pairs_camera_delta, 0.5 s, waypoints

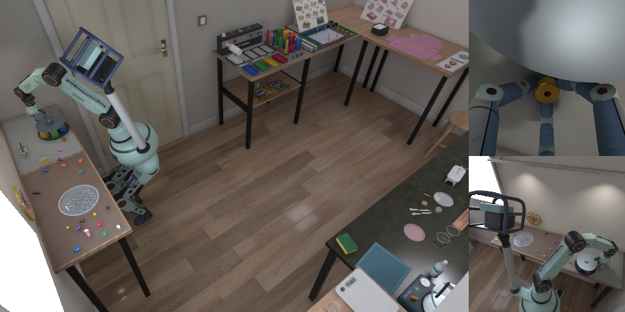R -1299 -226 2152, -1 70 71, -77 45 -45, 30, tips 0 -23 147, 21 12 147, -19 11 147. Base. Camera 1411, 1 -70 -71

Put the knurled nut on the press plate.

position x=+1 y=-13 z=-14 rotation rx=+0.0 ry=-0.3 rz=-0.4 grip=-18 thumb thumb_x=+0 thumb_y=+9 thumb_z=-4 index index_x=-10 index_y=-5 index_z=-4 middle middle_x=+10 middle_y=-5 middle_z=-5 | base forward=+0 left=+0 turn_left=+0.0
